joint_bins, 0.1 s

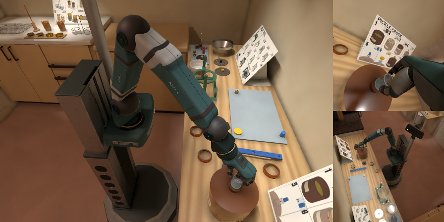R joints 32 14 119 10 0, 506 -258 220, 0 0 -100, 85 -52 0, 17, tips 15 25 124, 15 69 125, 6 45 63. Torso joints 661. Base. Camera 316 -597 872, -10 71 -70, 99 10 -4

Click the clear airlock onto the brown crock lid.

128 129 128 126 128 4 128 129 128 128 128 128 128 128 128 128 128 128 128
